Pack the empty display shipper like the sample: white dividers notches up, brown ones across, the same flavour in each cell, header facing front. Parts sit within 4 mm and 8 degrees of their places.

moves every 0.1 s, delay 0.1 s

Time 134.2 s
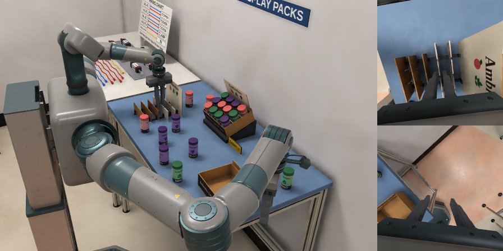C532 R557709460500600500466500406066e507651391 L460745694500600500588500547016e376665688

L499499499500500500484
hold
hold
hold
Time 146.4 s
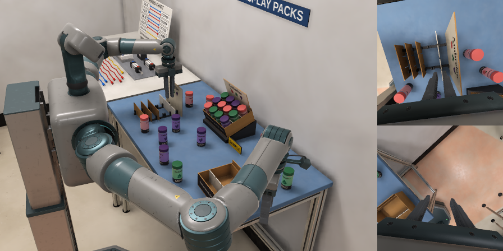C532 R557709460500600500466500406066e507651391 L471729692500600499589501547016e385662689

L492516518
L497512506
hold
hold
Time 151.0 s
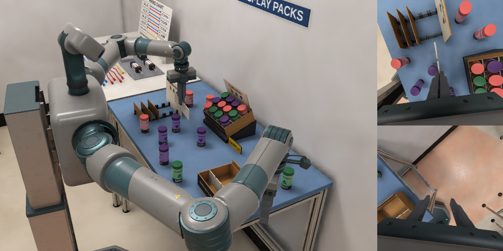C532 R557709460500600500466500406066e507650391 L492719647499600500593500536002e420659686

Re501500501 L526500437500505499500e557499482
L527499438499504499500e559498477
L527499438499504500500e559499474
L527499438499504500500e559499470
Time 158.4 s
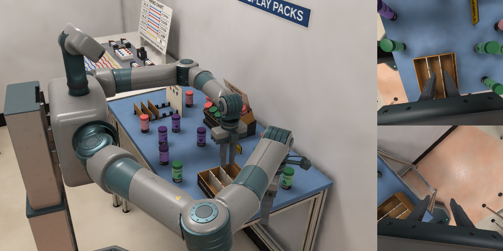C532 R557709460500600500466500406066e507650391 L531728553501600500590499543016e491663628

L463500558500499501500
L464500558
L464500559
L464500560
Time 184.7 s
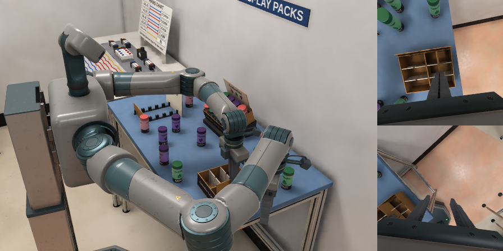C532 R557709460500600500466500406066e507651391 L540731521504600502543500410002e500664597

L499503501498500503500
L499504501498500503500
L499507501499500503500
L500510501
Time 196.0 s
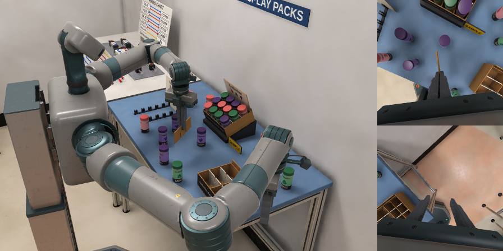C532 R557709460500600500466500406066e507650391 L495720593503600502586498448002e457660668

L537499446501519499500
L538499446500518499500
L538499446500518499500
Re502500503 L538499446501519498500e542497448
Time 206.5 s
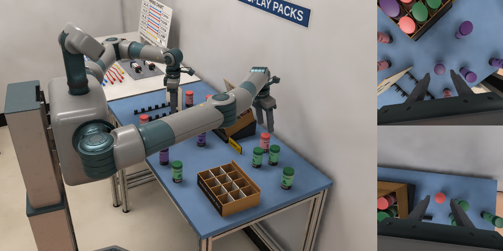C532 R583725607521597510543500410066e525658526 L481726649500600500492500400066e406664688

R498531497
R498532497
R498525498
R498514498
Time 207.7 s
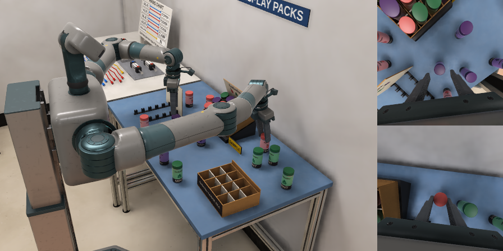C532 R583738606522597510544500410041e525664526 L481726649500600500492500400066e406664688

R499489498
R499477498
R499459498
R497446497500501500500
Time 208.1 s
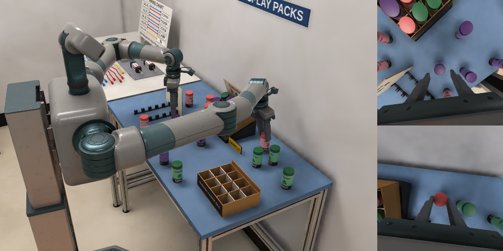C532 R584733606522597510543500410041e525661525 L481726649500600500492500400066e406664688

R494440489500503501500
R491444477500505501500
R487461461500508501500
R482479448500512501500
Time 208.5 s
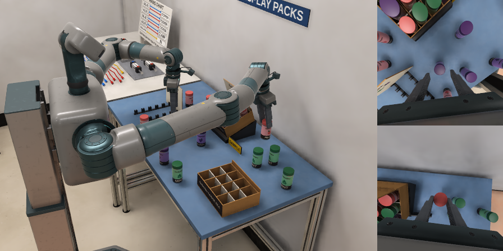C532 R582714602522597509540500408041e529649516 L481726649500600500492500400066e406664688

R478492439500514502500
R477498435500515502500
R476500434499515502500
R476501434499516502500
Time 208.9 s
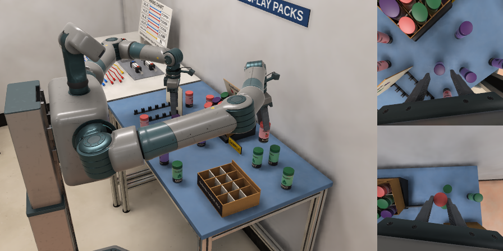C532 R574711579523597506522500402041e537644492 L481726648500600500492500400066e406664688

R476501435499516502500
R477500434499516501500
R477500434499515501500
R477501434499515501500
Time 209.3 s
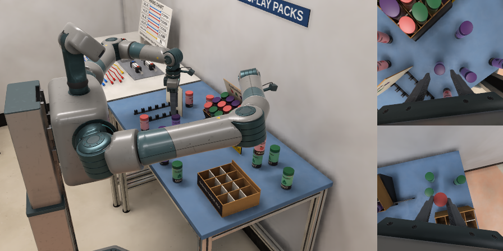C532 R566711557524597501503500400041e540642471 L481726649500600500492500400066e405664688

R476501435500516501500
R476501435500516500500e495497448
R477500437500515500500e493497450
R479500441499514500500e491496453
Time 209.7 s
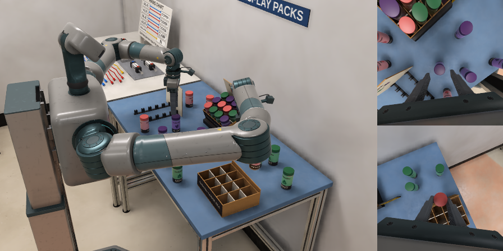C532 R559711537524597497487501401041e538641452 L481726649500600500492500400066e405664688

R483501453499511501500
R488501467499508501500
R493500482
L500499499
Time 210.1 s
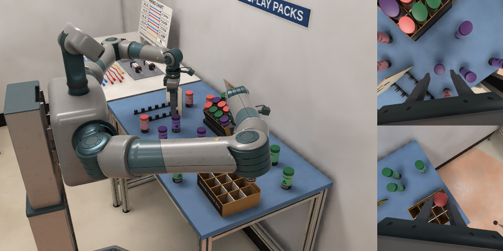C532 R554711522523597494475500403041e535640441 L481726648500600500492500400066e405664688

R499499497500501500500
hold
hold
hold
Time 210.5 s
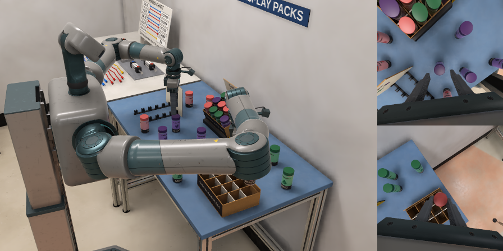C532 R554711521523597493473500404041e535640440 L481726648500600500492500400066e406664688

hold
hold
R499500500
hold
R499500500
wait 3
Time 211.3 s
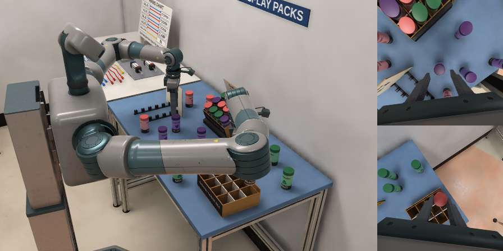C532 R553711521523597493473500404041e535640441 L481726648500600500492500400066e406664688

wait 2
R500508500 L499505499
R501517500 L500513499
R501528500 L500525499500500501500
R500532499 L500531500
R499535499 L500528500e501507500
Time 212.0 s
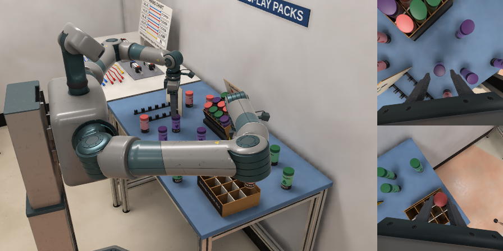C532 R554720522523597493473499404041e536645441 L481733648499600500492500400066e406667688

R499534499 L499520499
R499534499 L499510499
R499533499
R499525499
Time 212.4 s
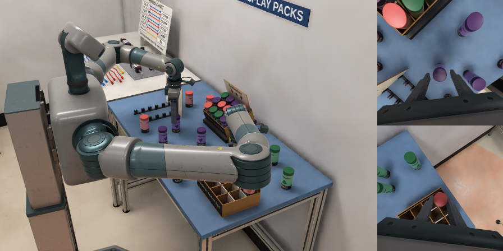C532 R554732522523597493473500404041e538652442 L481739649499600500492500400066e406668688

R499517499
hold
hold
hold
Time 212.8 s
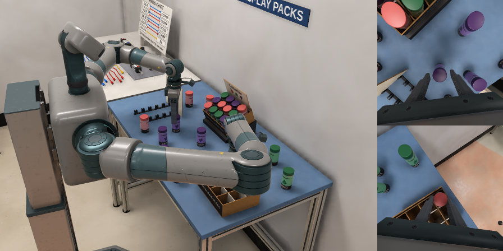C532 R554737522523597493473500404041e538655442 L481739649499600500492500400066e406668688

R500499499500500499515 L499499499500500500467
R500499499500500499508
hold
hold
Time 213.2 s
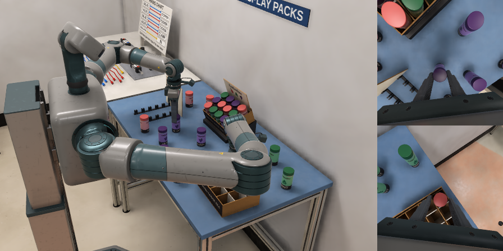C532 R554737522524597493473500404049e538655442 L481739649499600500492500400041e406668688

hold
hold
R499492499 L500489499
R499482499 L500478499
R499471498 L500460499
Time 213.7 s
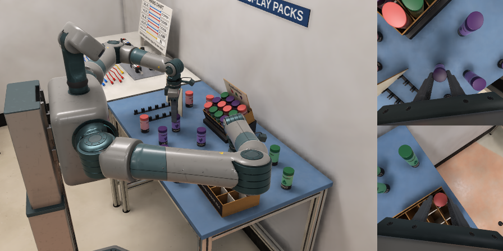C532 R554733522524597493473500404049e538654442 L481734649500600500492500400041e406667688

R500465494501500501500 L500447497
R503469478501501504500e491482476 L504441490
R506479460502502506517 L510444480500501500500e526480496
R509490446503503508500 L518460465500502500500e540484493
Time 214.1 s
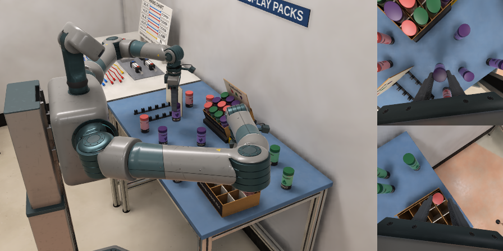C532 R555724516520598494473500404058e535648435 L482718646500600500492500400041e409661688

R511496440503503509500 L526477453500503500500e552488489
R511499438503503510500 L531492445e561493484
R511500440503503510500 L533497443500503500500
R509499443503503509500 L532499443
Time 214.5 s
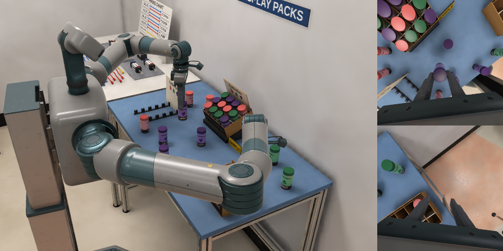C532 R560723492507600498469501405066e526650415 L494712626499600500488500401041e429657683

R508499448502502508500 L531499443500503500500
R506499459501502506500 L531499443500503500500
R504499473 L532499443499503499500
R502499486500501502500 L532500443499503499500e555497464
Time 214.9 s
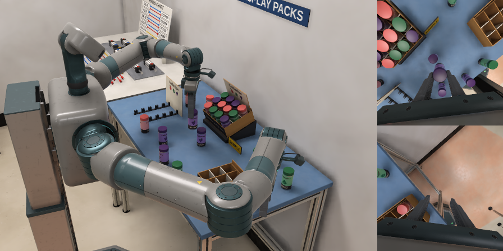C532 R562723479500600500467500406066e520652405 L506712606499600500485500401041e450657673

L532500444499503499500
L532499444
L532499444500502499500
L532499444500503499500
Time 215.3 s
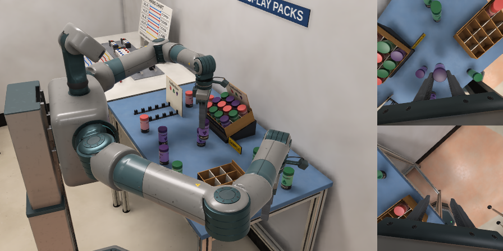C532 R562723478500600500467500406066e519652404 L517712586499600500482500402041e469655658

L531499444500503499500
L531499444499503499500
L531499444499503499500
L531500444
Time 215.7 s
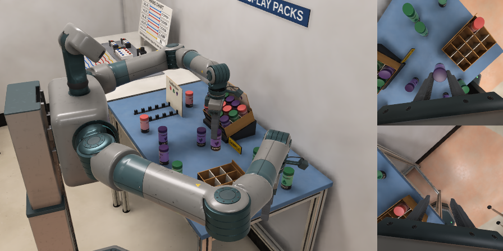C532 R562723478500600500467500406066e519652404 L529712566499600500478499402041e484655640

L532500444500503499500
L532499444500503499500
L532499445500503499500
L530499447
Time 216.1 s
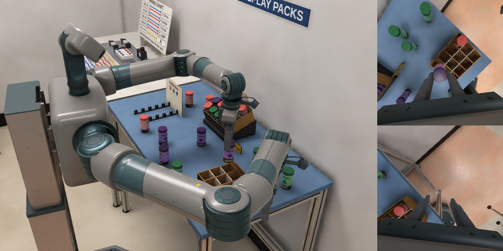C532 R562723478500600500467500406066e519652404 L541712546498600500475500403041e494655620

L527499452500502499500
L521498463
L514498475499502498500
L507499488
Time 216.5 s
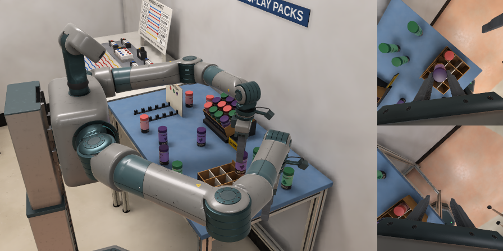C532 R562723478500600500467500406066e519652404 L548712533499600500473500404041e499654603

L502499496
hold
L499499501500500500500
hold
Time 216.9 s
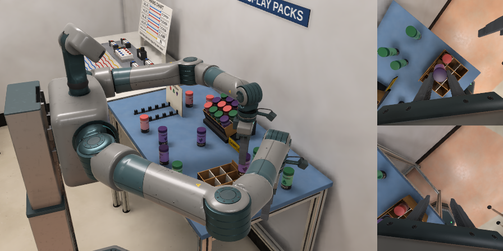C532 R562723478500600500467500406066e519652404 L549712533500600500473500404041e499654602

hold
L498498500
hold
hold
hold
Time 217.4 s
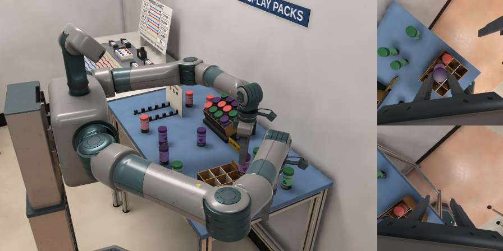C532 R562723478500600500467500406066e519652404 L548712532500600500473500404041e499654602

hold
R498498501 L498499502
R498498502 L498499503
hold
L498499502
hold
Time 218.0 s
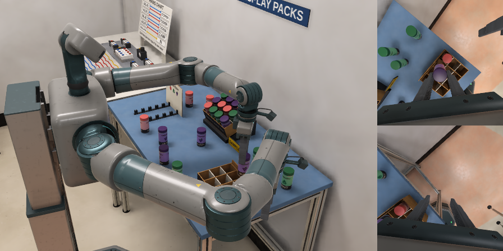C532 R562723478500600500467500406066e519652404 L548712533500600500473500404041e499654602

hold
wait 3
L498508500
L498517499
L497528500
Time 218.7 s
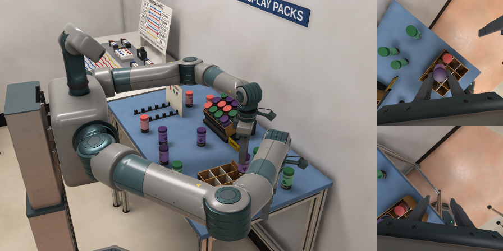C532 R562723478500600500467500406066e519652404 L548715533500600500473500404041e499655602

L498532500
L498534501
L499533500
L498534501
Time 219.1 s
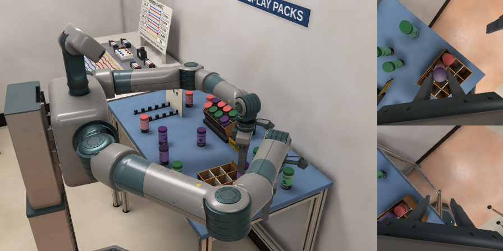C532 R562723478500600500467500406066e519652404 L548725533499600500473500404041e499662603

L499533501
L498526501
L499516501
L498507500
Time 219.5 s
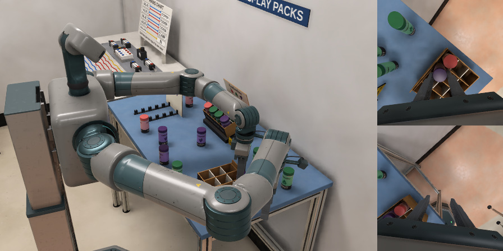C532 R562723478500600500467500406066e519652404 L548736533500600500473500404041e499668603

L498502500500499500514
L499500500500499500508
hold
L499499501
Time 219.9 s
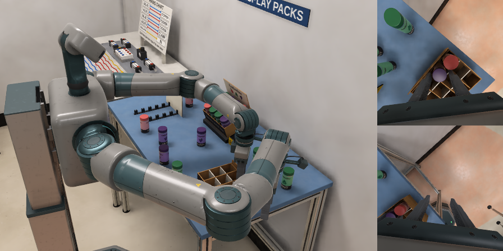C532 R562723478500600500467500406066e519652404 L548738533499600500474500404055e499669603

hold
hold
hold
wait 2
L499490500
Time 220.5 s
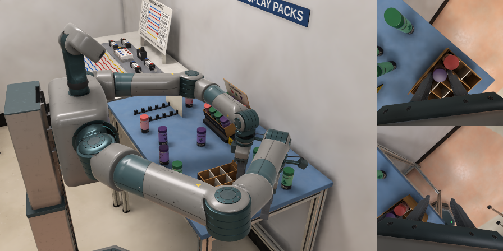C532 R562723478500600500467500406066e519652404 L548738533499600500474500404049e499669603

L499481500
L498469501
R498499502 L495464504
R495499510 L487467517
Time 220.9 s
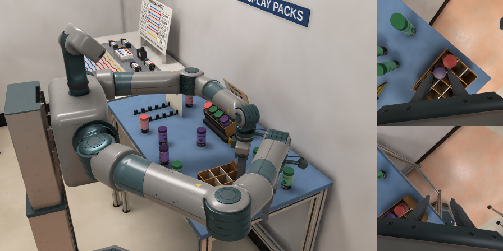C532 R562723478500600500467500406066e519652404 L547728533500600500474500404049e499664603

R491499521 L475476532500501500517
R485499538 L467486545
R480499553e522495534 L462494551500501500500
R477500561e525493542 L460498553500501501500
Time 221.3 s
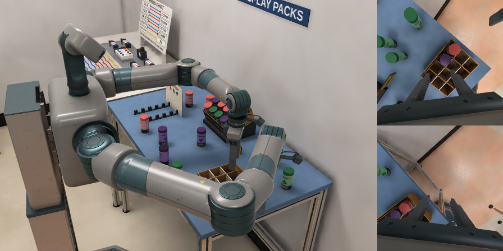C532 R557723492500600500467500406066e524652411 L537723548501600500473500404066e494660620

R476500563 L459500553500501501500
R476500563 L459500552
R476500564 L459500552500501501500
R476500564 L459500553
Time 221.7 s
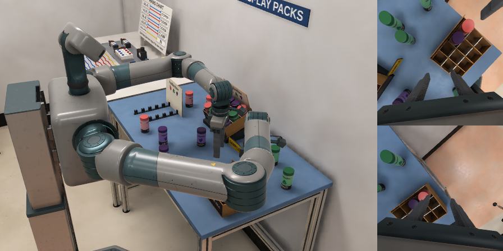C532 R549724514500600500466500406066e533650429 L523723567501600499472500404066e484661640

R476500564e519498560 L459500553500501501500
R476500564e516497562 L459500553
R476500564e513497562 L459499553501501501500
R475500564e510499563 L459499553501501501500
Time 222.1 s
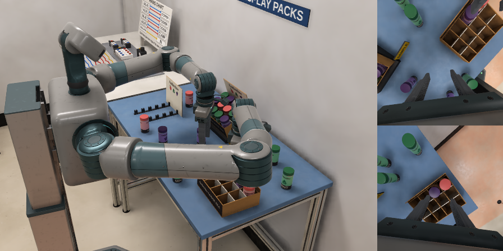C532 R542724534500600499466499406066e539648450 L511723583501600499471500404066e470661658

R476500564e506499565 L460499552
R476500563 L460500552500501501500e446499541
R477500563 L460500552
R476499563 L460499551500501501500
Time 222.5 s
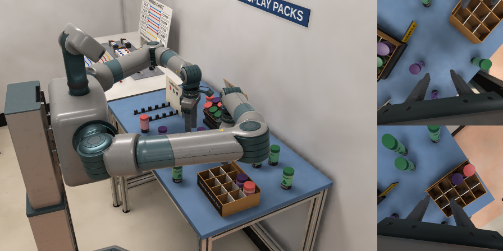C532 R533724559500600499466499406066e540647473 L495723604500600499469500405066e451661673

R476500563 L460499551
R476500563 L460499551501501501500
R477501562 L460499551
R476501562 L460499550501501500500e431500521
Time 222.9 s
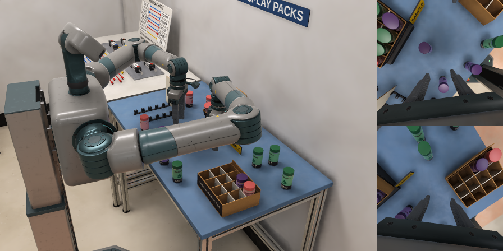C532 R525725582499600499467499406066e537649496 L482723622500600500468500405066e427662684

R477501561 L461499550500501500500e430498517
R477500562 L463499547
R477500561 L466499544500501501500
R478500559 L473499533
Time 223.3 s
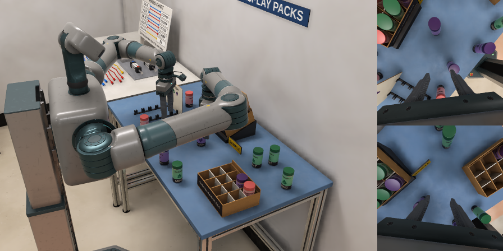C532 R517725604499600499466499406066e529650518 L469723639500600499467499406066e403661689

R480500554 L482499523
R485500542 L490499511
R490499528 L496498504501500500500
R495499514 L499498499
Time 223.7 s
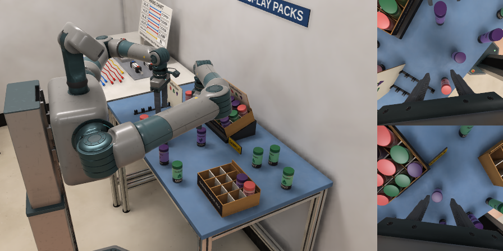C532 R512726619499600499467499406066e519652534 L465723644500600499467499406066e394662689

hold
hold
hold
hold
hold
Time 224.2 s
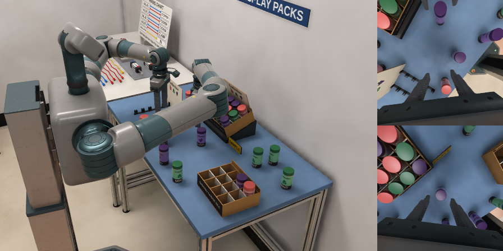C532 R511726620500600500467500406066e518652535 L466723644500600500467500406066e394661689

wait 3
R500499498 L500499498
R500499497 L500499497
hold
R500499497 L500499497
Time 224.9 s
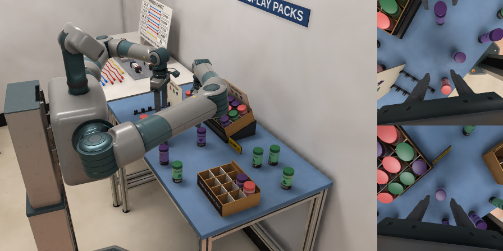C532 R512726620500600500467500406066e519652534 L466723643500600500467500406066e395661689

hold
hold
hold
R499506498
R499514498
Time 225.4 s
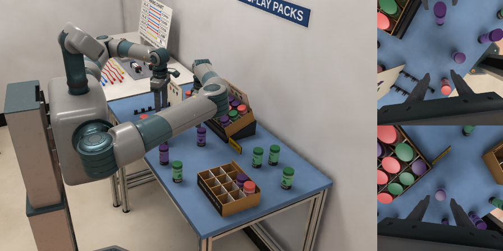C532 R512727619500600500467500406066e519652534 L466723643500600500467500406066e395662689

R499525497
R500530498
R500527498
R499520499
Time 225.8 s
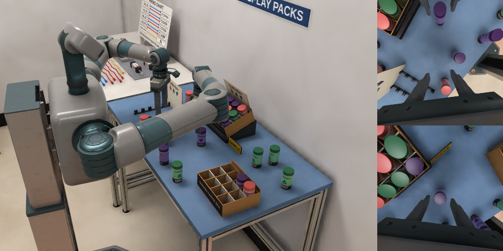C532 R512736619500600500467500406066e519658534 L466723643500600500467500406066e395662689

R499510499
hold
hold
R499499498500500499467
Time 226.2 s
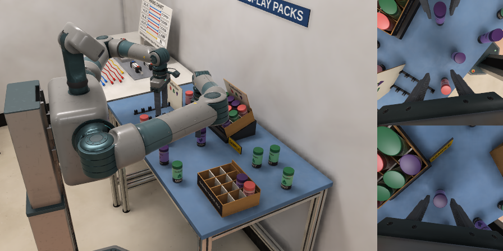C532 R512739619500600500467500406066e519660535 L466723643500600500467500406066e395662689

hold
hold
hold
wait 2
R500488499
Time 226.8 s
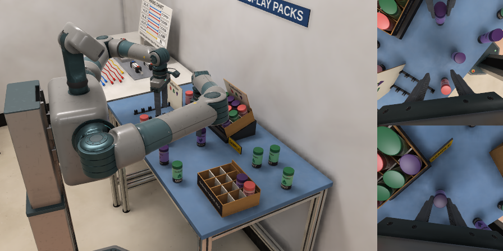C532 R512739619500600500467500406041e519660535 L466723643500600500467500406066e395662689

R500476499
R500457499
R500445496 L499498497
R504440487 L501499489
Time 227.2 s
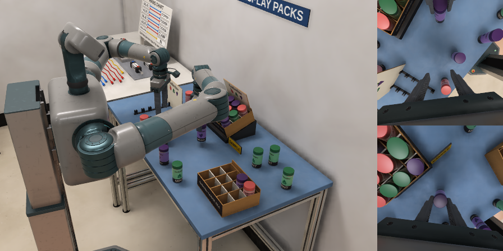C532 R512724619501600500467500406041e519653534 L466723643500600500467500406066e395662689

R509445474500499501500 L504499478
R516462458 L509500460
R522480445500498501500 L512500446e553499495
R525494437 L514501436e565499491
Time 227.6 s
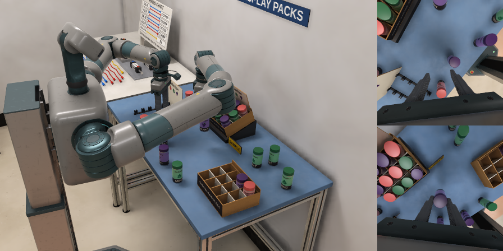C532 R518712604500600501468501405041e526644521 L469724629500600500467500406066e406662688

R526499435500498500500e527495442 L514501433e571499486
R525500435e524498440 L514501433e574501480
R524499435499498500500e520498441 L513500433e576501474
R524500435 L513501433e576500468
